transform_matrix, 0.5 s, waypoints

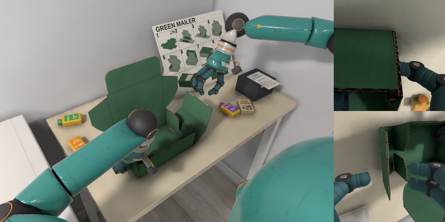R 500 -215 144, -1 47 -88, 0 88 47, 48, tips 0 -33 129, 12 32 130, -12 32 131. L 485 86 14, 30 2 -95, 1 100 2, 4, tips 0 11 129, 12 -10 130, -12 -10 130. Base. Camera 62 297 617, 60 -49 -64, -62 -78 2
right matrix: -1.000 -0.003 -0.014 0.500 -0.009 0.880 0.474 -0.215 0.011 0.474 -0.880 0.144; gripper: 0.048; thumb: 0.000 -0.033 0.129; index: 0.012 0.032 0.130; middle: -0.012 0.032 0.131
left matrix: -0.953 0.007 0.303 0.485 0.014 1.000 0.021 0.086 -0.302 0.024 -0.953 0.014; gripper: 0.004; thumb: 0.000 0.011 0.129; index: 0.012 -0.010 0.130; middle: -0.012 -0.010 0.130
base: 0.000 0.000 0.000

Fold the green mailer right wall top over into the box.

right matrix: -0.999 0.008 -0.052 0.489 -0.029 0.745 0.666 -0.242 0.044 0.667 -0.744 0.078; middle: -0.012 0.032 0.130
left matrix: -0.953 0.006 0.303 0.485 0.015 1.000 0.025 0.086 -0.303 0.028 -0.953 0.014; gripper: 0.000; thumb: 0.000 -0.007 0.115; index: 0.012 0.005 0.122; middle: -0.012 0.006 0.118
